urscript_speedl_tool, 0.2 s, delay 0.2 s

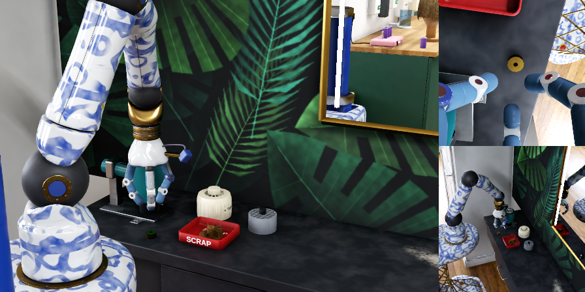R -156 544 1338, 1 100 1, -76 1 -64, 32, tips 0 -25 146, 20 12 146, -21 12 146. Base. Camera 1481, 0 30 95, 100 0 0

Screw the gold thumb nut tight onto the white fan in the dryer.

speedl(in_tool([0.003, 0.001, 0.060, -0.01, -0.02, -0.12]), a=5)
rq_move(192)
set_thumb([0.000, 0.000, 0.000])
set_index([0.000, 0.000, 0.000])
set_middle([0.000, 0.000, 0.000])
set_base([0.000, 0.000, 0.00])
